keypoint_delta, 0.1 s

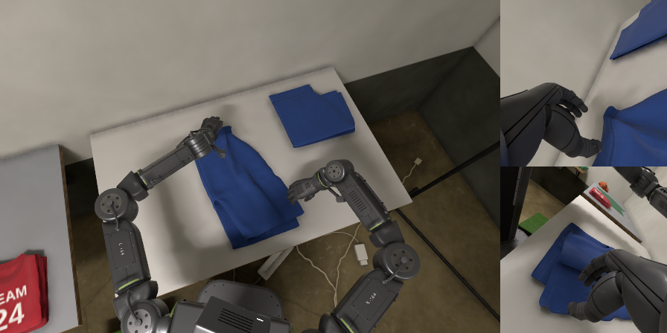R 184 1001 304, -2 100 -8, -98 -4 -19, 33, tips 13 16 104, 18 62 105, 4 62 105, -11 63 102, -23 64 91. L -118 967 557, -2 97 26, -31 24 -92, 44, tips 12 -11 105, 17 -68 105, 4 -68 105, -10 -68 102, -23 -69 92. Base. Camera 1080, 1 92 40, 100 -1 0

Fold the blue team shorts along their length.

R500502500496499499505500500t500499500i500500500m500501500r500500500l500500500 L500500500501501501502501500t500500500i500500500m500500500r500500500l500500500 B500500500
